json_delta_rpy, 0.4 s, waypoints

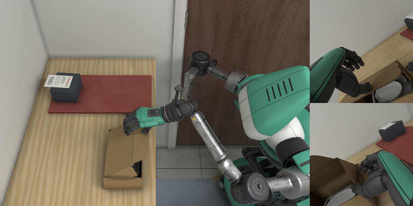R 728 -165 901, 79 54 -28, 60 -78 19, 36, tips 20 22 124, 21 72 125, 4 73 125, -12 73 122, -28 75 109. L 734 -64 1029, 39 -12 -91, -87 26 -41, 44, tips 15 -18 124, 21 -77 125, 4 -77 125, -13 -78 121, -28 -79 109. Base. Camera 885 689 2024, -19 -64 -75, -96 28 0

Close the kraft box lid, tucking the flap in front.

{"right": {"position": {"x": 1.0, "y": -1.3, "z": -2.5}, "rotation": {"roll": -0.1, "pitch": 0.0, "yaw": -0.2}, "grip": 0.36, "thumb": {"thumb_x": -9.4, "thumb_y": 1.6, "thumb_z": -0.9}, "index": {"index_x": 0.0, "index_y": 0.1, "index_z": 0.0}, "middle": {"middle_x": 0.0, "middle_y": 0.1, "middle_z": 0.0}, "ring": {"ring_x": 0.0, "ring_y": -0.2, "ring_z": 0.0}, "little": {"little_x": -0.1, "little_y": -0.6, "little_z": -0.5}}, "left": {"position": {"x": -6.9, "y": 1.3, "z": -51.3}, "rotation": {"roll": -2.7, "pitch": -8.7, "yaw": -0.1}, "grip": 0.50, "thumb": {"thumb_x": -1.2, "thumb_y": 4.4, "thumb_z": 0.1}, "index": {"index_x": 0.3, "index_y": 0.2, "index_z": -0.2}, "middle": {"middle_x": 0.3, "middle_y": 0.7, "middle_z": -0.2}, "ring": {"ring_x": 0.0, "ring_y": 0.1, "ring_z": 0.0}, "little": {"little_x": 0.0, "little_y": -0.2, "little_z": 0.0}}, "base": {"forward": 0.0, "left": -0.1, "turn_left": 0.0}}
